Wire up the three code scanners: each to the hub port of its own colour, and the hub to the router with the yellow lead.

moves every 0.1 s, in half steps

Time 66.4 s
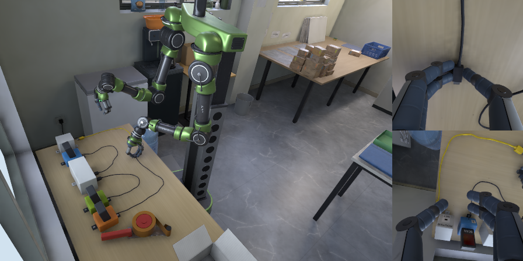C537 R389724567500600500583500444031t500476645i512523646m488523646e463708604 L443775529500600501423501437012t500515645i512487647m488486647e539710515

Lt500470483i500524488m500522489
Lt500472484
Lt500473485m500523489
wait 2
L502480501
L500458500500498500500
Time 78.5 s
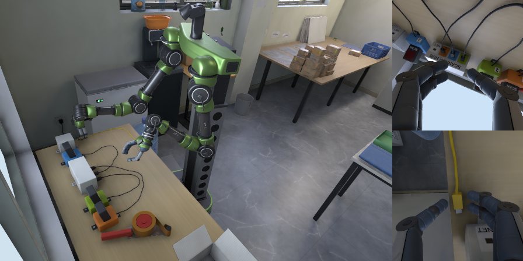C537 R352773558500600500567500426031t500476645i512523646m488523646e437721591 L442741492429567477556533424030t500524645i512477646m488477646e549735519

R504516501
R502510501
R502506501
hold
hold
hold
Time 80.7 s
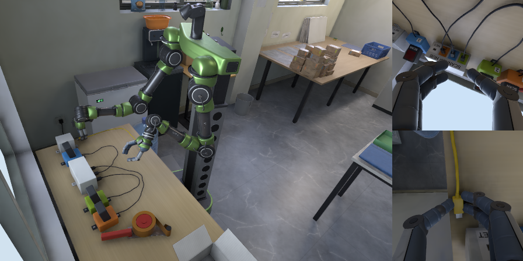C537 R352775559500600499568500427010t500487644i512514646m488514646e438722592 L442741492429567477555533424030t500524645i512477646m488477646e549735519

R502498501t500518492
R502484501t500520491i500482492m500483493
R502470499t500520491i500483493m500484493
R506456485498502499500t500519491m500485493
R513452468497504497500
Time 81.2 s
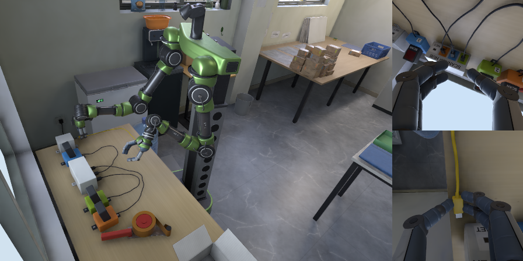C537 R352771558500600499568499427011t500486644i512514647m488514646e438722591 L442741492429567477556533424030t500524645i512477646m488477646e549735519

R519460451493506494500
R522472442492506492500
R522482442492506490500
R520488449494506492500
R513492466495504495500
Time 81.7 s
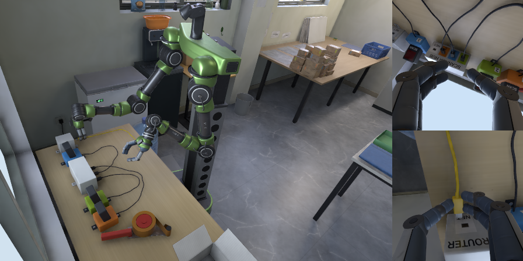C537 R356767548505600495565493424011t500486644i512514647m488514646e436719587 L442741492429567477556533424030t500524645i512477646m488477646e549735519

hold
hold
hold
hold
R493498494502500501500
R487498486504502501500
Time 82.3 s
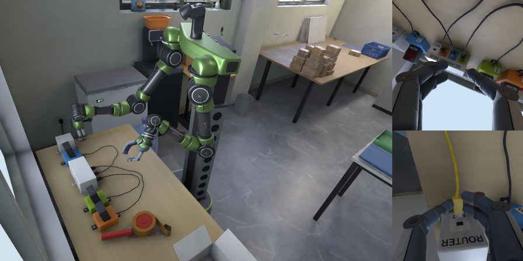C537 R357766546506600494564491424011t500486644i512514647m488514646e435718586 L442741492429567477555533424030t500524645i512477646m488477646e549735519

R486498484
R487498486
R490498491
R491498494
R493498496
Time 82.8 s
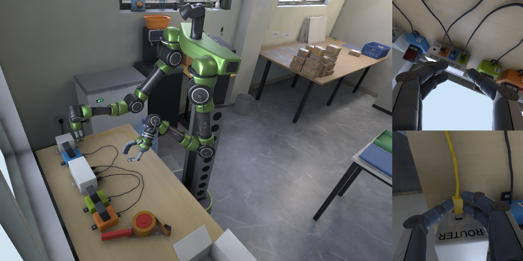C537 R354766543505600495564493423011t500486644i512514647m488514646e432714583 L442741492429567477555533424030t500524645i512477646m488477646e549735519

R495498497
hold
hold
hold
R497498497
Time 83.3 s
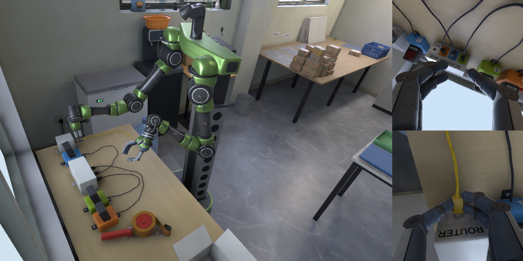C537 R353766543505600495563493423011t500486644i512514647m488514646e431713582 L442741492429567477555533424030t500524645i512477646m488477646e550735519

R495498495t500521490i500480491m500482492
R491498494t500524488i500478489m500480491
R491498494t500526486i500476488m500478490
R489498493t500524488i500478489m500480491
R490498491t500526486i500476488m500478490
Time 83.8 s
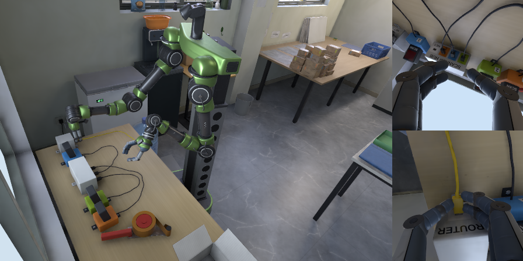C537 R352766542505600495564493423011t500486644i512514646m488514646e430712581 L442741492429567477555533423030t500524645i512477646m488477646e549735519

R488498491
R488498491
hold
hold
hold
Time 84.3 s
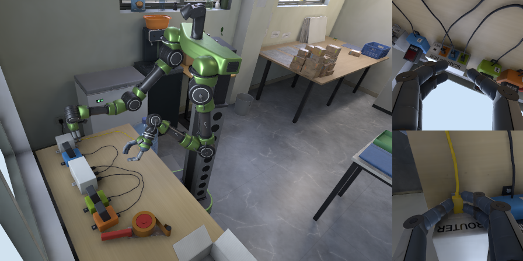C537 R351766541506600496564493423010t500486644i512514646m488514646e429710580 L442741492429567477555533423030t500524645i512477646m488477646e549736519

hold
R499496498t500527485i500477489m500479490
R502498501
R503498503
R505498503499500502500
hold
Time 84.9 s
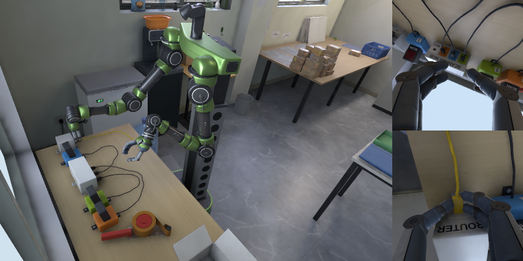C537 R351766541505600495564493423010t500487644i512514646m488514646e430711581 L442741492429567477556533424030t500524645i512477646m488477646e549736519

hold
hold
Rt500525486i500479490m500480491
Rt500519491i500483493m500485494
Ri500484493
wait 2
Rt500510496i500491497m500492497
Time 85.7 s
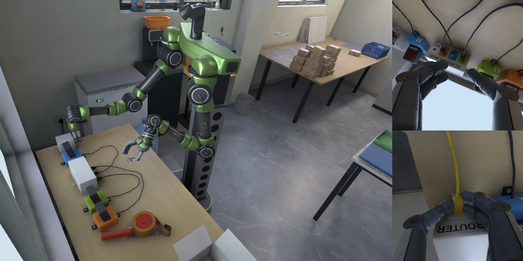C537 R351766541505600495564493423011t500486644i512514646m488514646e430712581 L442741492429567477555533424030t500524645i512477646m488477646e550735519

R502498501t500499500i500499500m500499500
Rt500498500i500501500m500501500
Rt500498500i500503500m500503500
Rt500497500i500504500m500504500
Rt500494500i500507500m500507500
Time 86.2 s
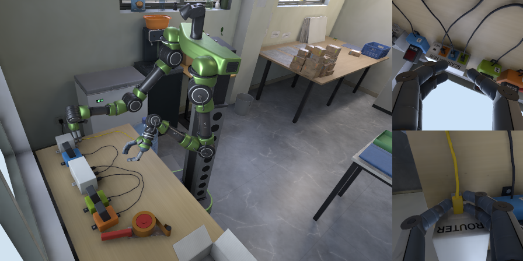C537 R352766541505600495564493423019t500482645i512518647m488518646e430712581 L442741492429567477555533424030t500524645i512477646m488477646e550735519

Rt500493501
hold
hold
hold
R502496501501500502500
R504490499503500503500
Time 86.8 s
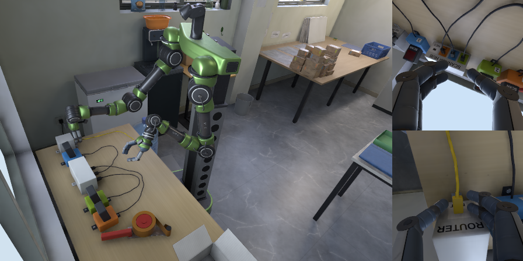C537 R351766541505600496564494423030t500476646i512523647m488523647e430712581 L442741492429567477555533424030t500524645i512477646m488477646e550735519

R507488498505500505500
hold
hold
hold
hold
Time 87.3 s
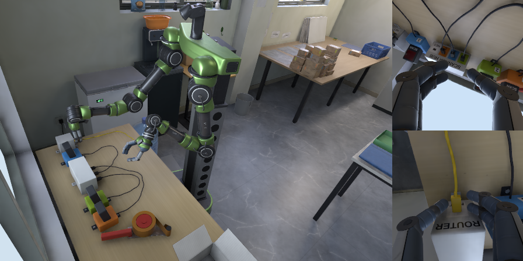C537 R352765541502600498564497423030t500476646i512523647m488523647e431712581 L442741492429567477555533424030t500524645i512477646m488477646e550735519

R509480506
R517462513500498500500
R539444519500492500500
R560438522500484500500
R586452521500472500500
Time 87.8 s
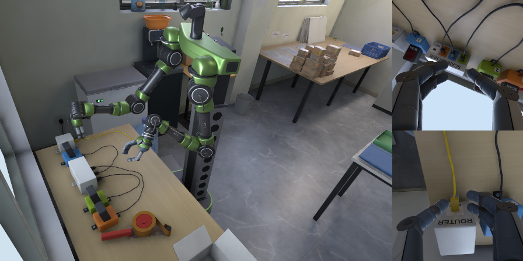C537 R357757543502600497567497426030t500476646i512523647m488523647e435716583 L442741492429567477555533424030t500524645i512477646m488477646e550735519

R603470517499460502500
R616488514499452502500
R621500512499450502500
R621506512500448500500
R620508509502448501500
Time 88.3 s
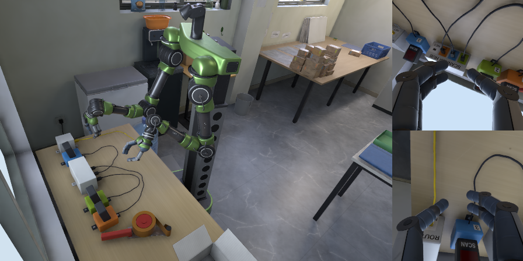C537 R379756546502600498587497450030t500476646i512523647m488523647e452728592 L442741492429567477555533424030t500524645i512477646m488477646e549735519

R620510509502446501500
R619508511499448502500
R622510510499446502500
R621508512499448502500
R622510510500448500500
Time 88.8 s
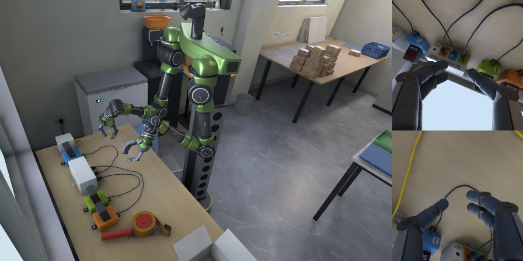C537 R402757548501600499599499483030t500476646i512523647m488523647e469736604 L442741492429567477555533424030t500524645i512477646m488477646e549735519

R619508511500448500500
R620510509500448500500
R620510509500446500500
R620510509500446500500
R620508509500448500500
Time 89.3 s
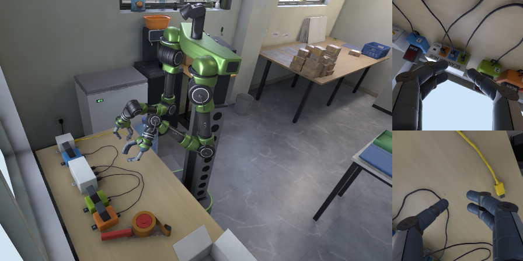C537 R424759550500600499598500518030t500476646i512523647m488523647e482738619 L442741492429567477555533424030t500524645i512477646m488477646e549736519

R619510511500448500500
R617514511500450500500
R607526510500454500500
R591538508500460500500
R562548506500472500500
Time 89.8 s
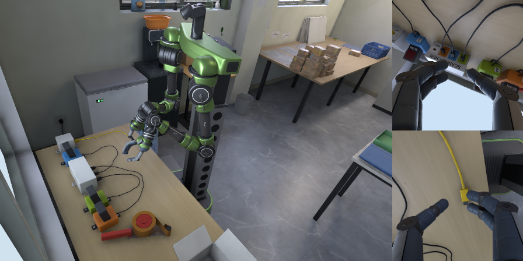C537 R444764552499600500588501547030t500476646i512523647m488523647e489737635 L442741492429567477555533424030t500524645i512477646m488477646e549736519

R534552503
R514540502
R506524502
hold
R502504501
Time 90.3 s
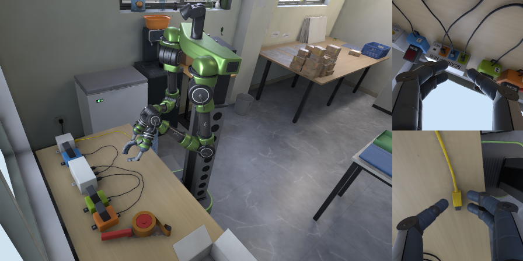C537 R447770552500600500586500551030t500476646i512523647m488523647e490735640 L442741492429567477555533424030t500524645i512477646m488477646e549736519

hold
hold
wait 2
R500508500
R498518499
R498524499
